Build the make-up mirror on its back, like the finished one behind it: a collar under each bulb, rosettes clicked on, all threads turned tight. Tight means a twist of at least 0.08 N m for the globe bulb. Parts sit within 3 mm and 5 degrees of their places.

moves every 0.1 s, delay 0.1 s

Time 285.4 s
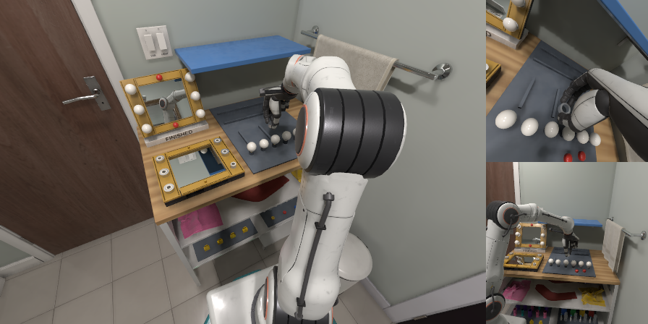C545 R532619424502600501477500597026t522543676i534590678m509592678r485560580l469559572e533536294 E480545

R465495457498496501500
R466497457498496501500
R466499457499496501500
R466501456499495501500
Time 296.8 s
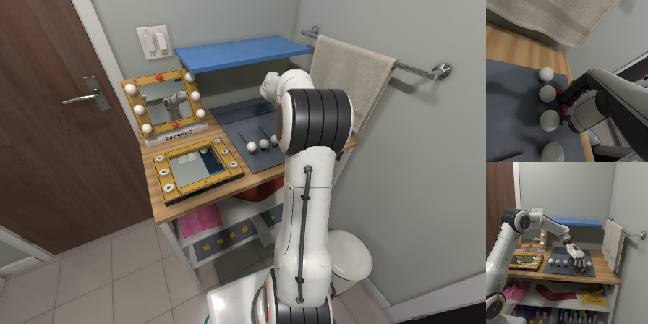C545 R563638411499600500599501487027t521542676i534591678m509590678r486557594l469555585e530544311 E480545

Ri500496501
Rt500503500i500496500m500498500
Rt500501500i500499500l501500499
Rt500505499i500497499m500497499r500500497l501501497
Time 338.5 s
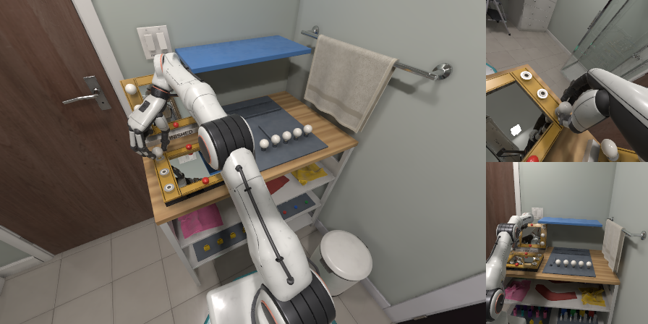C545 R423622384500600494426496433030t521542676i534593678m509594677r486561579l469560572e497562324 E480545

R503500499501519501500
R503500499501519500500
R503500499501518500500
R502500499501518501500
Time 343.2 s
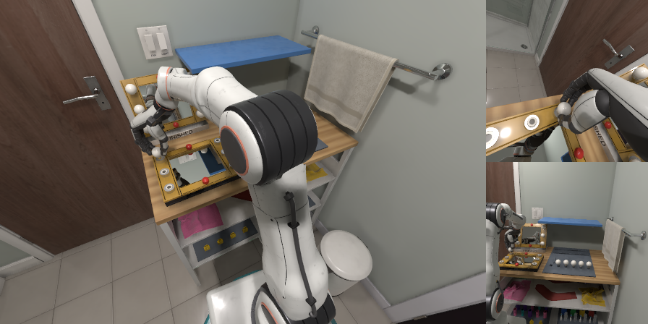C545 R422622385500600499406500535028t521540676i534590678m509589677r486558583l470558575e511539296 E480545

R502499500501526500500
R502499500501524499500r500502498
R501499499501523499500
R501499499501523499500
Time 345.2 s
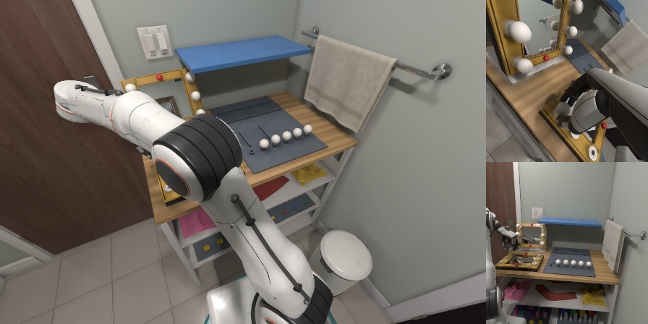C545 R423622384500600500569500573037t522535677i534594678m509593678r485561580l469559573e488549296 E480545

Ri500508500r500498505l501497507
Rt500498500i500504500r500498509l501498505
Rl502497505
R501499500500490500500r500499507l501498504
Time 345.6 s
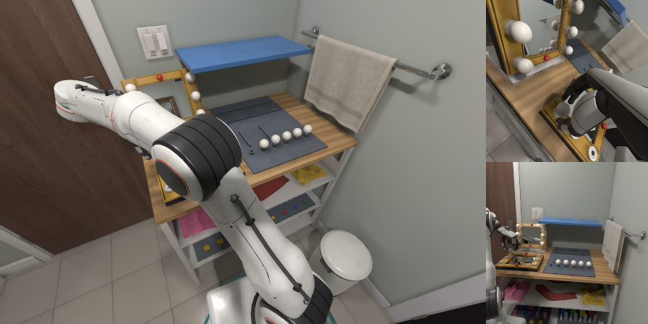C545 R423622384500600500569500573050t522531677i534602678m509602678r486558589l469556579e487549297 E480545

R501499500500477500500t499501500r500500503l501499504
R502498499500466501500r500500502
R501498499500459501500r500500501l500501502
R501498498500457501500
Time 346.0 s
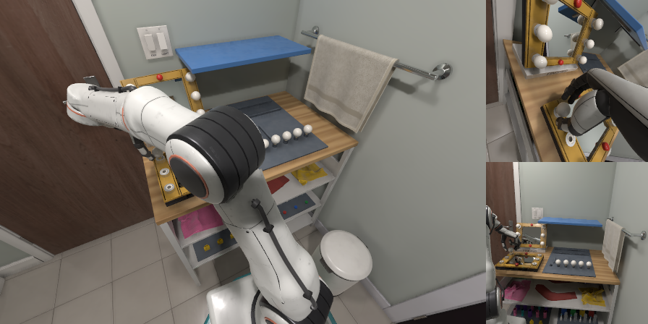C545 R423623385501600499536500593049t521531677i534602678m509602678r486558593l470555583e495543292 E480545

R500498498500457501500
R501498499500460502500
R501498499500466502500
R501498499500473502500
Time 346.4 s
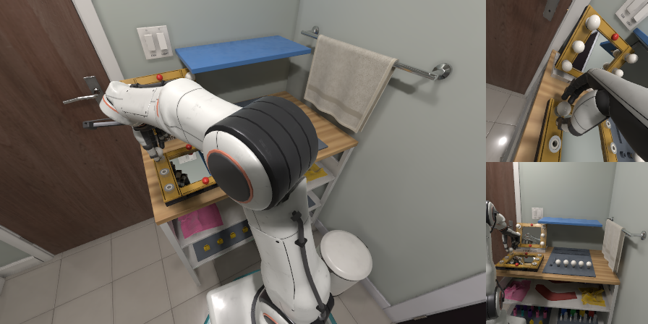C545 R422623384502600499469501595049t521531677i534602678m509602678r486558593l469555584e509536286 E480545

R501498500500476502500
R502498500500476502500
R501498500500476502500
R501498500500476502500
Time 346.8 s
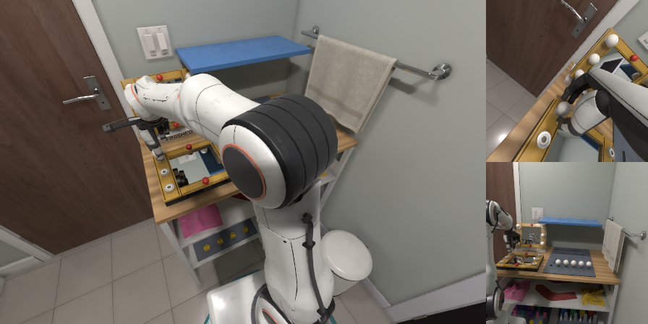C545 R422623384502600500440501580049t521531677i534602678m509602678r486558593l469555584e512536286 E480545

R501498500500476502500
R501498500500477502500
R501499500499475501500
R501499499499473501500
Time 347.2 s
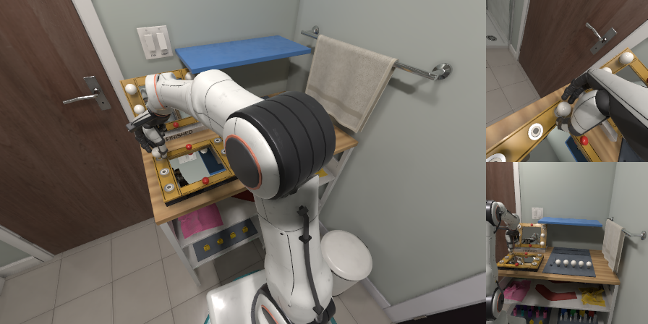C545 R422623384501600500413501549049t521531677i534602678m509602678r486558593l470555584e512537291 E480545

R500498500499472502500
R500498500499471501500
R501499500499467501500
R501499499499463501500
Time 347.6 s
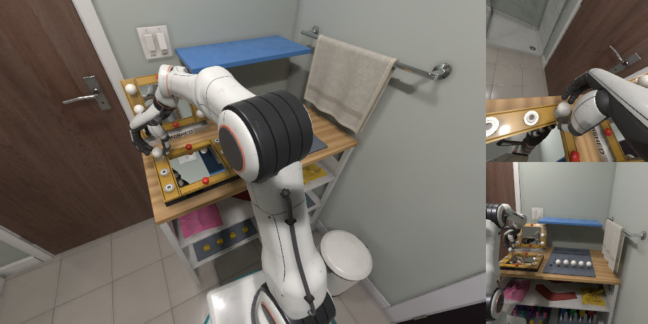C545 R422622384501600501400501506049t521531677i534602678m509602678r486558593l469555584e509541301 E480545

R501499499499461501500t500502500i500498500
R500499500499460500500t501507499i499496499m500498500r500500499l501500499
R500499500498460500500t500503500i500497500r500499500l501500501
R500500499498464500500t500506500i500493500m500493500
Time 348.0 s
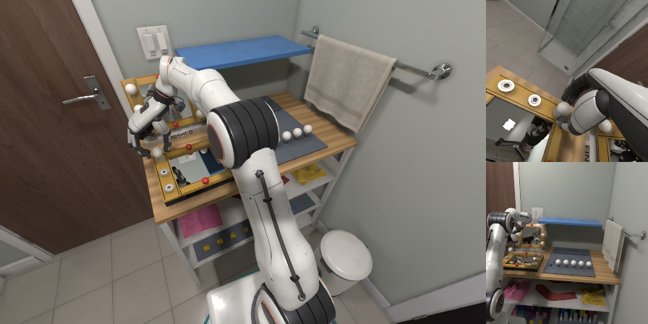C545 R422622384499600501414500448042t522536676i533598678m509600678r486557593l470555584e500554316 E480545

R501500499498470499500t500509500i500489500m500489500r500500501l500500501
R501500499498483499500t500505500i500494500m500489500
R500500499499497499500t499498500i500500499m500495500
R501500499499512499500t500506498i499496499m500500499r500500499
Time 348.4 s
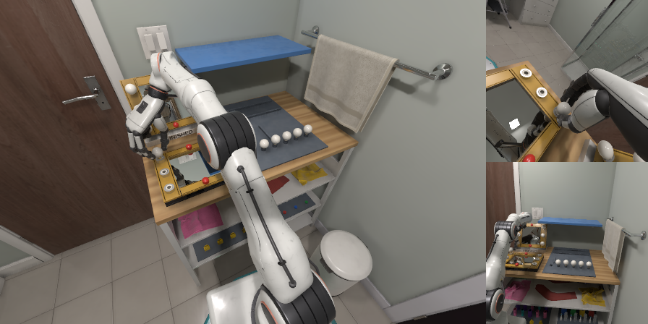C545 R422622384500600501431500427033t522537677i534593678m509591678r486557594l470555585e495563324 E480545

R501500499499524500500t501515496i499492498m500497498r500500496l501501497
R501499499500534500500t502521495i499490498m500494497l501501496
R501499499501539500500t503521494i499489497m500493497r500500496
R501498499501540501500t503523494i498488497m499492497r500500496l501501496
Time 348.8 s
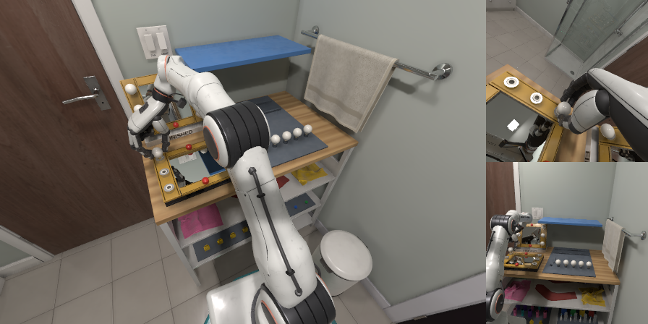C545 R422623384502600499406501465030t520539676i534591678m509590677r486557590l470556581e502550313 E480545

R501498499502540501500t504524494r500500496
R500498498502538501500r500501496l500501497
R500498499502535501500r500501496l500500497
R500499499502530501500
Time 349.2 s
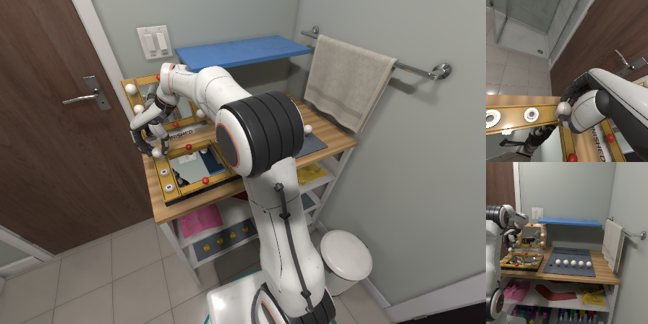C545 R422623385500600498403501522029t520540677i534591678m508590677r486558585l470557577e510540298 E480545

R500499499502527500500r500501496l500501497
R500499499502527500500
R500499499502525500500r499501497l500501497
R500499499501524500500
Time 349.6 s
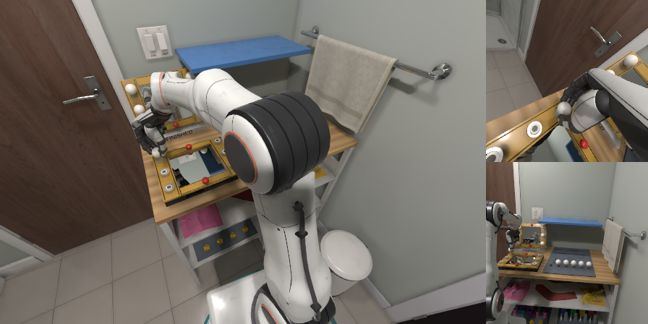C545 R422623385500600499417500555029t520540677i534591678m508590677r486558581l469558574e512537291 E480545

R500499499501523499500t505523493i498488496r499502498l500501499
R500499499501523499500
R500499499501524499500
R500499500501524499500
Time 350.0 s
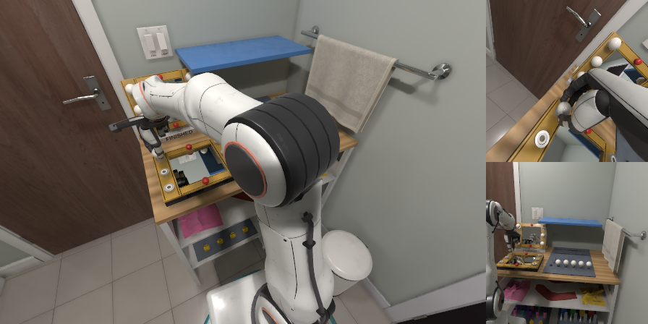C545 R422623385500600499445501584029t521540676i534591678m508590677r485560579l469560572e512536286 E480545

R500499500501524499500
R500499500501525499500
R500499500501531499500
R500499500501538499500
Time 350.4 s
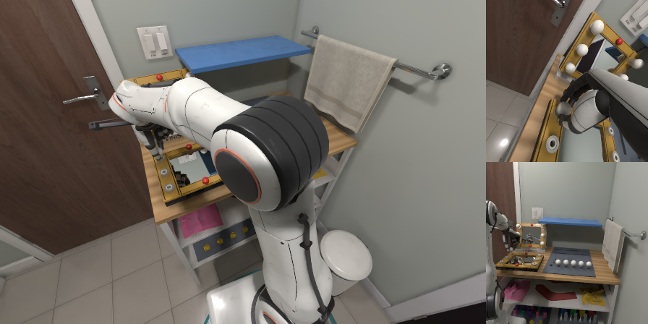C545 R422623385499600499476501597029t521540676i534591678m508590677r485560579l469560572e510536285 E480545

R500498500501541499500
R500498501500542499500
R500498501500543498500t503517496i498491498m500495498
R501498501500538498500t501505499i499498499m500499499
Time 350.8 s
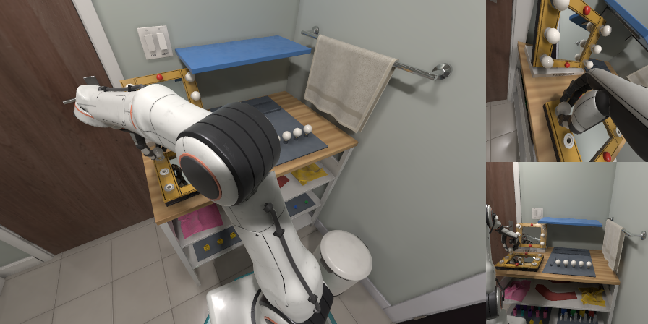C545 R422623385499600500538501592029t521540676i534591678m508590677r485560579l469560572e499541290 E480545

R501498501500530499500t500499500i500501500m500501500
R501498500500517499500i500502500m500501500
R501498500500506499500t501499500i500502500m500502500
Rt501499500i500503500m500503500
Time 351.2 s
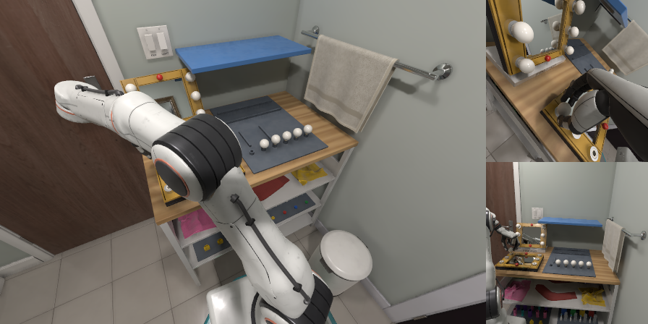C545 R422623385500600500569500572034t520537677i534593678m508592677r485560579l469560572e487549297 E480545

Rt501495500i500506500m500507500r500499502l500499502
Rt501492499i500507500m500508500r500499505l501497504
Rt500495500m501506501r500499505l501497508
Ri500503500m501503501r500498509l501499505
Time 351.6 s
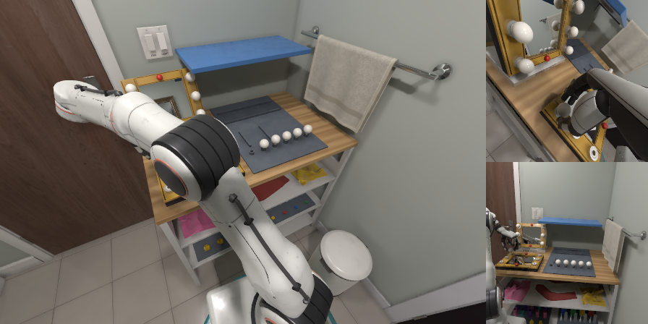C545 R422623385500600500569500573048t521530676i534600678m508600677r486559584l469557577e487549297 E480545

R501499499500497500500t500501500l501500503
R501499499500486500500t500501500m500501500r500499507l501500502
R501499500500474500500r500500503l500500502
R502498499500464501500r500500503l500500502
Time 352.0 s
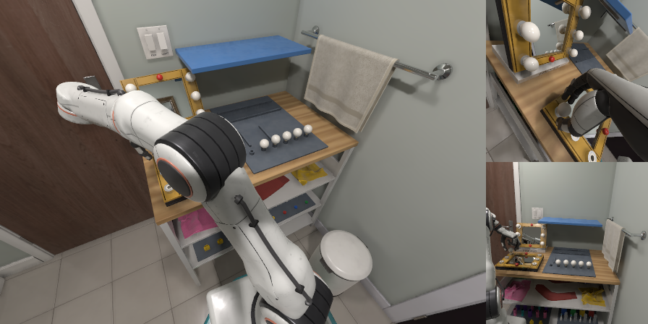C545 R422623385501600500558500582049t521531676i534602678m509601678r486557592l469556581e489547295 E480545

R502499499500458501500l500500502
R501498499500457501500
R501498499500458502500l501499502
R501498499500462502500
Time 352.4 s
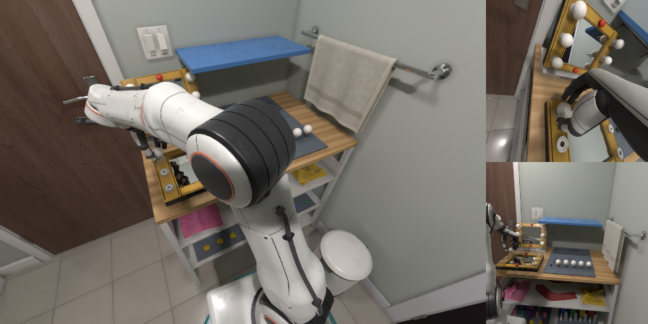C545 R422623385502600499491501600049t521531677i534602678m509602678r486557594l469556584e506538287 E480545

R501498499500468502500
R501498499500473502500
R502498499500476502500
R502498500500476502500
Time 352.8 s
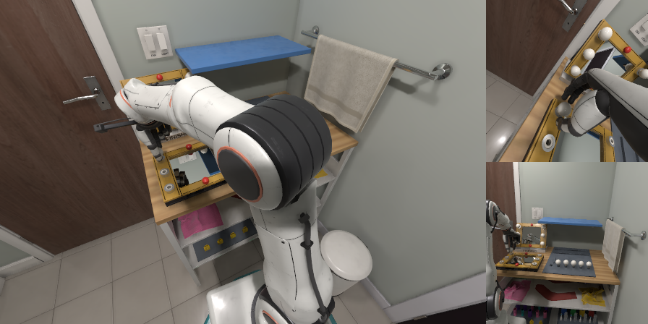C545 R422623384502600499453501588049t521531677i534602678m509602678r486557594l470555584e511536286 E480545

R501498500500476502500
R501498500500477502500
R501499500500477501500
R501499500499477501500
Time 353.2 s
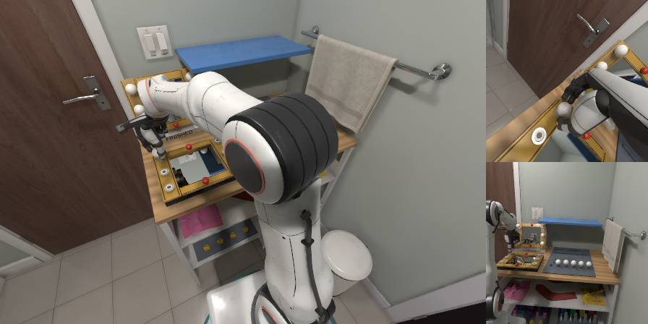C545 R422623384501600500422501563049t521531677i534602678m509602678r486557594l470555584e513536288 E480545

R501499500499475501500
R501498500499473502500
R501498500499472502500
R500499500499470501500
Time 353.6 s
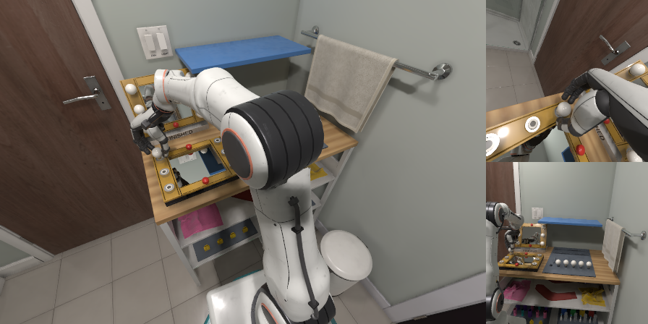C545 R422623385500600501404500527049t521531677i534602678m509602678r486557594l470555584e511539295 E480545

R500499499499465500500
R501499499499462500500t500502500i500499500m500498500
R501499500498461501500m500499500r500500499
R501499500498460501500t501509499i499496500m500496499r500501497l501500498
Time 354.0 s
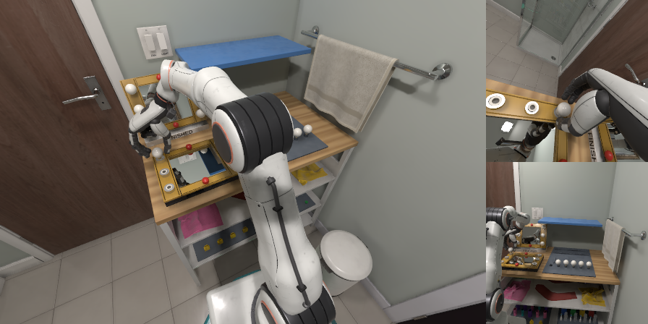C545 R422622384500600501404500472047t521533677i534601678m509600678r486557594l470555584e504547310 E480545

R501500500498461500500t500503500i500497500m500496500r500501500l501500500
R501500499499465499500t500507500i500492500m500491500r500500501l500500501
R500500498499473499500t499501500i500493500
R500499498498487499500t500506499i500497499m500498499r500500499l500500499
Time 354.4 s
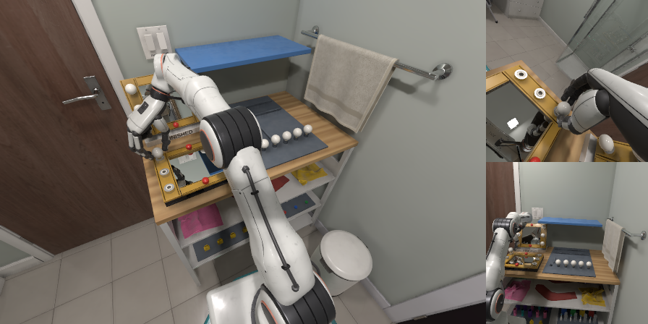C545 R422623384499600502430501428034t522538677i534593678m509592678r486557594l470555585e496561323 E480545

R501500499498502499500t501513497i499497499m500498498r500500496l501500496
R501500499499516499500t502522494i499493498m500494497r500500496l501501496
R501499498500527500500t502520495r500500496l501501496
R501498498500536501500t502520495i499491498m500492498r500500496l501501496
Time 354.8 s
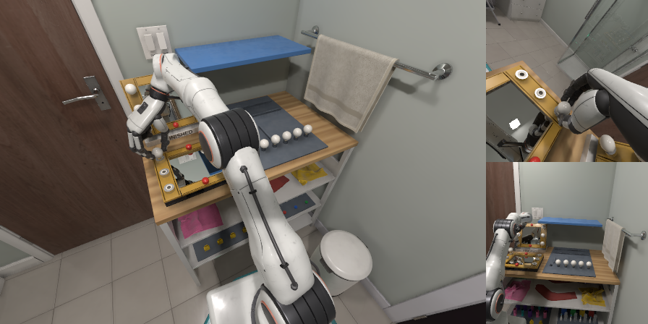C545 R422623384501600500418501443030t521541676i533592677m509592677r486557590l470556580e499556319 E480545

R500498498500540501500r500500496
R500499498501540501500r500501496l500501497
R500499498501540501500r500501496l500501497
R500499498501537501500
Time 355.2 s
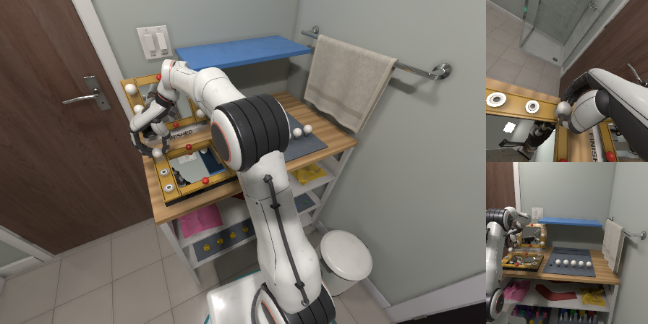C545 R422623385501600499400501500030t521541676i534592677m509592677r486558584l470558576e507543304 E480545

R500499498502533501500r500501496l500501497
R500499498502529500500
R500499498501527500500
R500499499501526500500r499502499l500501499
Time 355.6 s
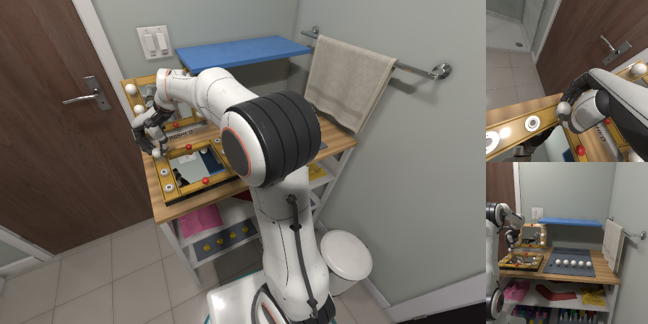C545 R422623385500600499409501540030t521541676i534592677m509592677r486558581l469559573e511538294 E480545

R500499499501525500500
R499499499502524499500
R499499499502523499500r500502499
R500499499501523500500
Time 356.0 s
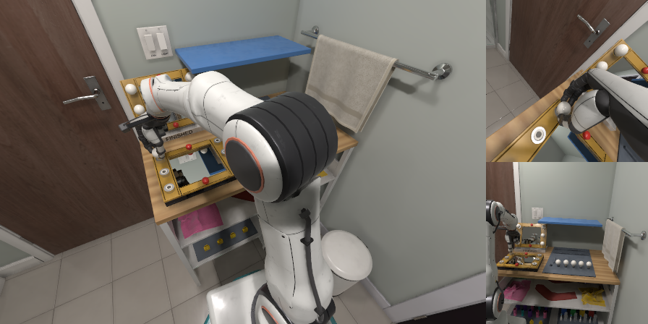C545 R422623385500600499430501571030t521541676i534592677m509592677r486560580l469560572e513536288 E480545

R500499499501524500500
R499499499501524499500
R499499499501525499500
R500499500500526499500
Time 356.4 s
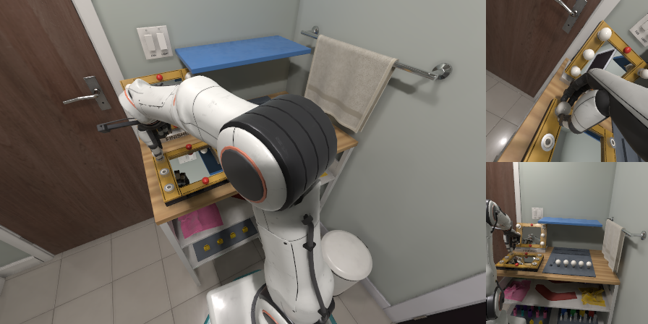C545 R422623384500600499460500592030t521541676i534592677m509592677r486561580l469560572e512536285 E480545

R500499500500532499500
R500499500501539499500
R500499500501543499500
R500499501501544499500
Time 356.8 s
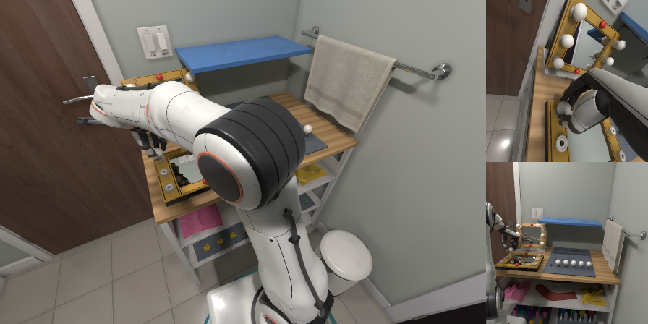C545 R422623384499600500511501599030t521541676i534592677m509592677r486561580l469560572e505538287 E480545

R500499501500541498500t502511498i499495499m500496499
R500499501500536498500t500501500i500499500m500499500
R500499501500526499500t500499500i500501500m500501500
R501499500500513499500i500502500m500502500
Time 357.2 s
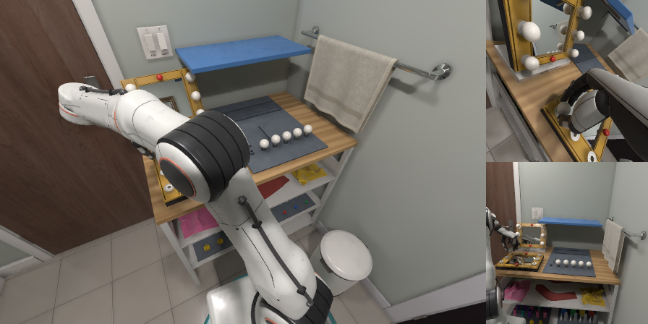C545 R422623384499600500564500577032t520539677i534592678m509592678r486561580l469560572e490546295 E480545

R501499500t501499500i500503500m500502500
Rt501499500i500503500m500503500
Rt502493500i500507500m500507500r500499502l500499502
Rt502493500r500500505l501497507
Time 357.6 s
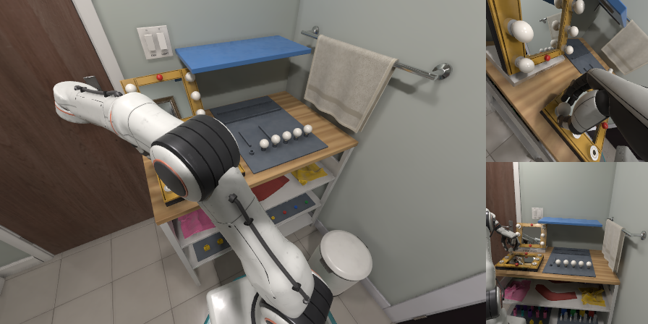C545 R422623385500600500569500573040t521536677i534597678m509597678r486561580l469559573e487549297 E480545

Rt501495500r500498506l500498504
Rt500499500i500502500m500502500r500495506l501498507
R501499499500494500500r500496506l501499506
R501499500500482500500r500498505
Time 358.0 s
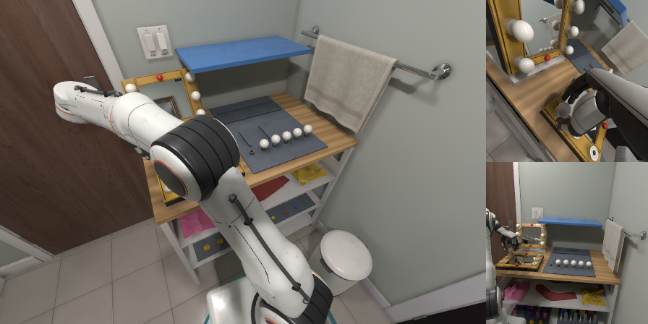C545 R422623385500600500568500573049t522531677i534601678m509601678r486557587l469556580e487549297 E480545

R502498500500471501500
R502498499499462501500r500500503l501500502
R501498499500458501500
R501498499500456502500r500501502
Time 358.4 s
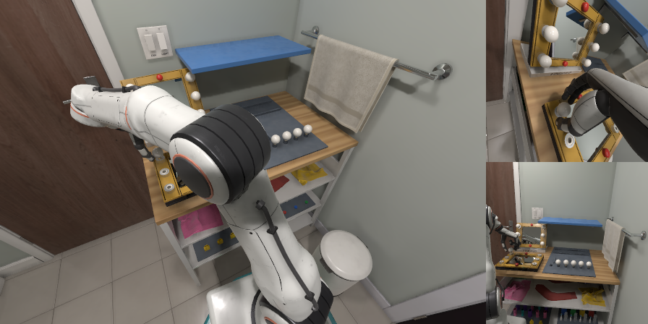C545 R422623385501600499527501596049t522531677i534602678m509602678r486556592l470556584e496542291 E480545

R501498499500458502500
R501498499501463502500
R501498499501470502500
R502498500500475502500
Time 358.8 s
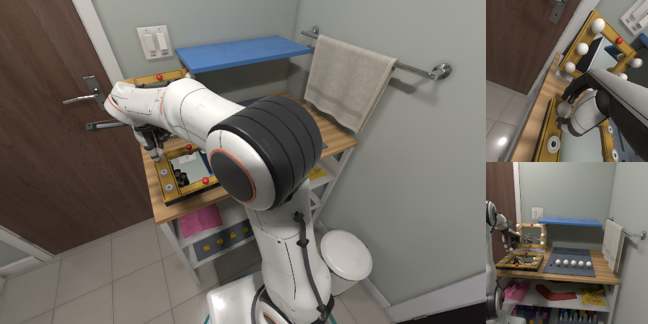C545 R422623384502600500463501593049t522531677i534602678m509602678r486557594l470556585e510536285 E480545

R501498500500476502500
R501499500500476502500
R502499500500477501500
R502498500499477501500
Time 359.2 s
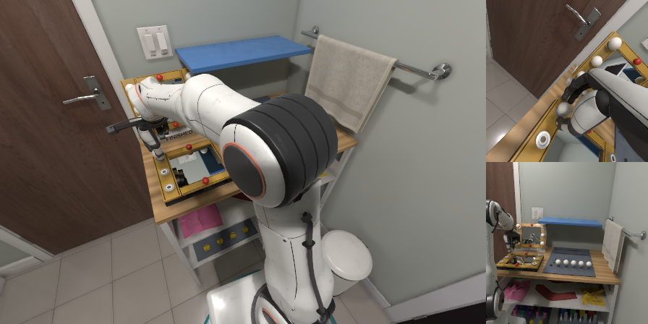C545 R422623385501600500432501574049t522531677i534602678m509602678r486557594l470556585e512536287 E480545

R501498499499477502500
R501499500499476502500
R501499500499474501500
R500498500500473501500
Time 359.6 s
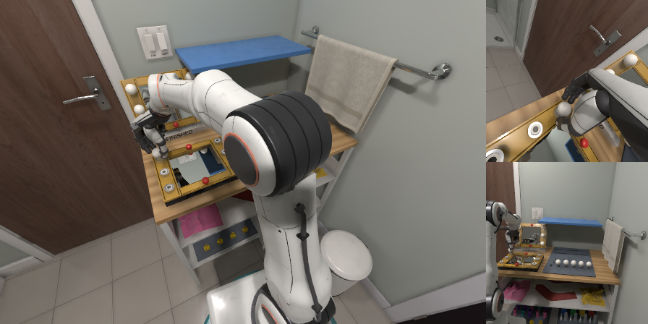C545 R422623385501600500410501544049t522531677i534602678m509602678r486557594l470556585e512538292 E480545

R500499499499472501500
R501499499499468501500
R501499500499465501500
R501499500499462501500t499503500i500498500m500497500
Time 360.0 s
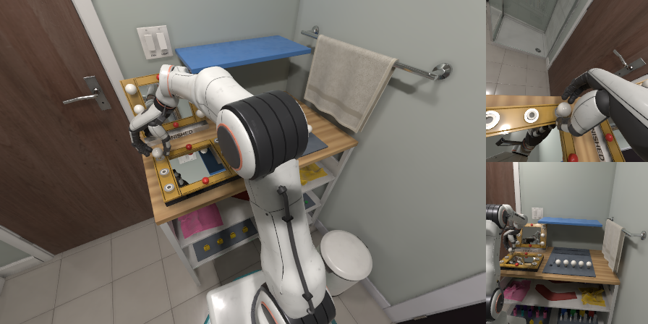C545 R422623384500600501400500504049t522531677i534602678m509602678r486557594l470556585e509541299 E480545

R501500500498460500500t500504499i500499500m500499500l500500499
R501499500498460500500t500511498i499496499m500496499r500501497l500500497
R501499499498463500500t500504500i500496500m500496500r499500500l500499500
R501499499498466499500t500507501i500491501m500491501r500500501
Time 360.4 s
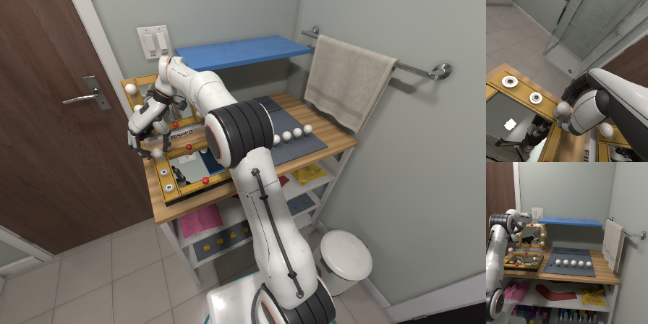C545 R422623384499600502415500448039t522538675i533599677m509599677r486558592l470556583e501552315 E480545

R500500499498477499500t500495501i501491501m500490501
Rt500501500i500501500m500500499
R501500498499506499500t500510497i499500498m500500498r500500497l500501497
R502500499500520499500t501519495i499496498m499497497r500500496l501501496
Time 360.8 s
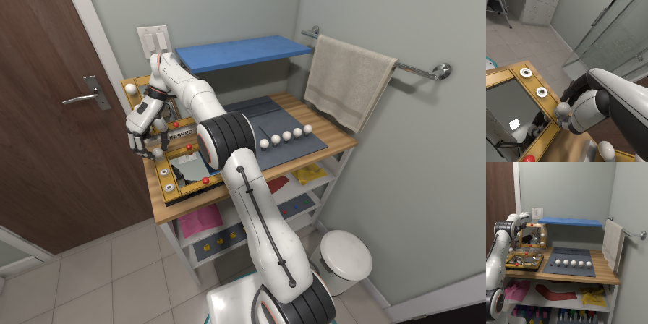C545 R422623384500600500429500430033t521539676i533594678m509593677r486557593l470555584e495562323 E480545

R501498499500530500500t502522495i499491498m499491498r500500496
R500498498500537501500t503521495i499490498m499490498r500500496l501501496
R500498498500540501500r500500496
R500498498501540501500t503521494m500492497r500500496l501501497
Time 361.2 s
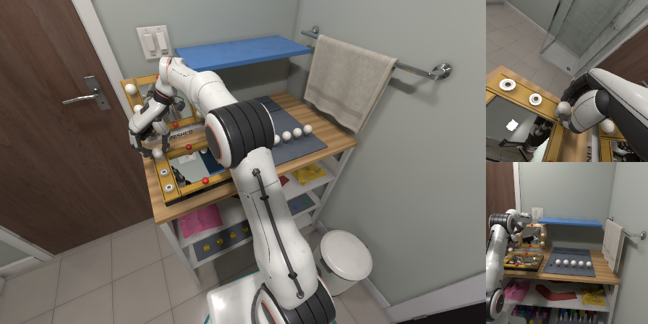C545 R422623385501600499406501467029t521541676i533592677m508591677r486557588l470557579e502552314 E480545

R500499498502540501500i499492498r499501496l500501497
R500499498502537501500r499501496l500501497
R500498499501532501500
R500498499501528501500r500501497l500501497
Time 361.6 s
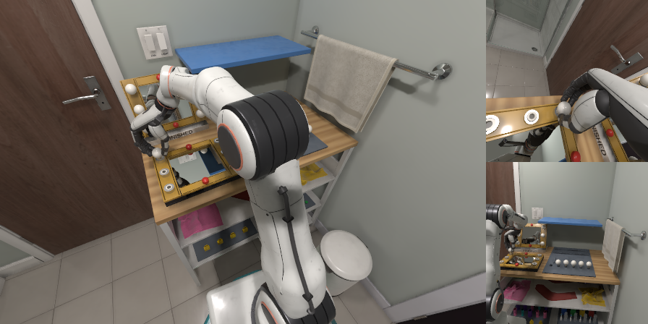C545 R422623385500600498404501528029t521541676i533591677m509590677r486558583l470558575e510539296 E480545

R500499499502527500500
R500499499502526499500
R500499499501524500500t502522494r499502499l500501499
R500499499501524500500
